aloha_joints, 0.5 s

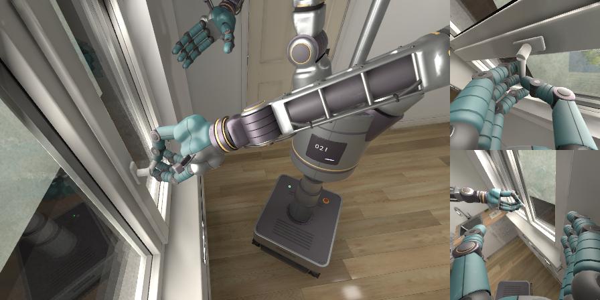R joints 96 -11 -8 137 64 88 -43, 271 -542 1498, 94 13 -32, 4 -96 -27, 202, tips 0 -119 232, 37 116 235, 0 116 235, -37 116 235. L joints -5 58 36 94 12 6 96, 708 -432 1352, 22 -83 -50, -8 -53 84, 0, tips 0 3 222, 37 -18 237, 0 -24 236, -37 0 229. Torso joints 341. Camera 981 -13 1810, -60 -39 -70, -50 86 -5
[-0.084, 1.010, 0.621, 1.643, 0.212, 0.101, 1.674, 0.00, 0.000, 0.003, 0.222, 0.037, -0.018, 0.237, 0.000, -0.024, 0.236, -0.037, 0.000, 0.229, 1.680, -0.193, -0.132, 2.388, 1.120, 1.542, -0.743, 1.00, 0.000, -0.119, 0.232, 0.037, 0.116, 0.235, 0.000, 0.116, 0.235, -0.037, 0.116, 0.235, 0.341]

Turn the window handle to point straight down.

[-0.395, 0.930, 0.274, 1.677, 0.177, -0.072, 1.647, 0.00, 0.000, -0.004, 0.221, 0.037, 0.001, 0.229, 0.000, -0.005, 0.229, -0.037, 0.001, 0.228, 1.676, -0.193, -0.126, 2.385, 1.123, 1.536, -0.736, 1.00, 0.000, -0.119, 0.232, 0.037, 0.116, 0.235, 0.000, 0.116, 0.235, -0.037, 0.116, 0.235, 0.341]
